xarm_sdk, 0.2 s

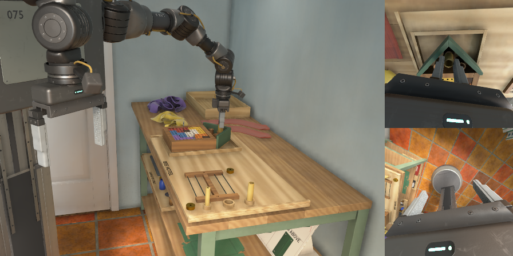R 366 -122 347, 0 0 -100, 0 -100 0, 110. L 160 809 106, 0 0 -100, 57 -82 0, 22. Base. Camera 858 -491 593, -52 79 -33, 83 56 3
right.set_servo_cartesian([366.5, -122.3, 347.5, 180.0, 0.0, 0.0])
right.set_gripper_position(850)
left.set_servo_cartesian([160.1, 809.4, 105.6, -179.8, 0.1, 34.6])
left.set_gripper_position(173)
base.move(0.0, 0.0, 0.0)

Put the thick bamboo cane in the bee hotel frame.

right.set_servo_cartesian([366.6, -122.1, 347.4, 180.0, 0.0, 0.0])
left.set_servo_cartesian([160.2, 809.6, 101.3, -179.7, 0.1, 34.6])
left.set_gripper_position(0)
base.move(-0.2, 0.0, 0.0)
